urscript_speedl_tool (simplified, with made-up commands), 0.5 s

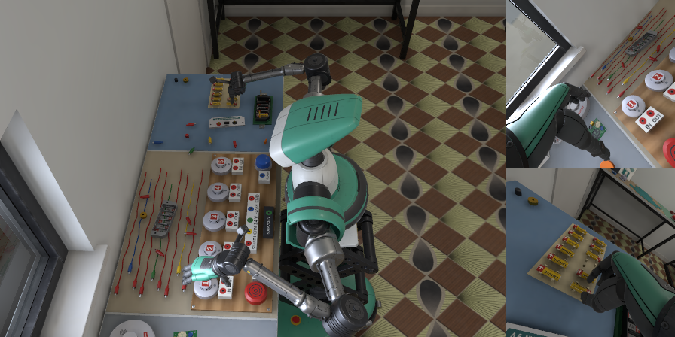R -148 1521 1689, -14 99 0, 6 1 100, 10, tips 15 29 124, 15 64 125, 7 44 75, -10 40 66, -22 39 60. L -177 1318 688, 0 100 0, 95 0 -31, 96, tips 15 12 123, 21 -106 124, 4 -106 125, -13 -107 122, -28 -104 102. Base. Camera 1563, -3 77 64, 100 4 0

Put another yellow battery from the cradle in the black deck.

right: speedl(in_tool([-0.002, 0.000, 0.028, 0.00, 0.00, 0.00]), a=5)
right: rq_move(229)
right: set_thumb([0.000, 0.000, 0.000])
right: set_index([0.000, 0.000, 0.000])
right: set_middle([0.000, 0.000, 0.000])
right: set_ring([0.000, 0.000, 0.000])
right: set_little([0.000, 0.000, 0.000])
left: speedl(in_tool([0.000, 0.000, 0.000, 0.00, 0.00, 0.00]), a=5)
left: rq_move(0)
left: set_thumb([0.000, 0.000, 0.000])
left: set_index([0.000, 0.000, 0.000])
left: set_middle([0.000, 0.000, 0.000])
left: set_ring([0.000, 0.000, 0.000])
left: set_little([0.000, 0.000, 0.000])
set_base([0.000, 0.000, 0.000])
